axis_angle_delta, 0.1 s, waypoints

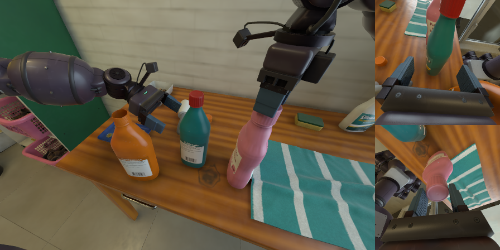R 590 -59 278, 0 -1 -100, 90 -43 0, 48. L 602 177 174, -7 -91 -42, -100 7 1, 94. Camera 319 26 427, 70 23 -68, 31 -95 0

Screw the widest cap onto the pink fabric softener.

right position: 0.0 0.0 0.0; rotation: 0.21 -0.18 -0.96 0.5; gripper: 6.2
left position: 0.0 0.0 0.0; rotation: 0.76 0.54 0.37 0.9
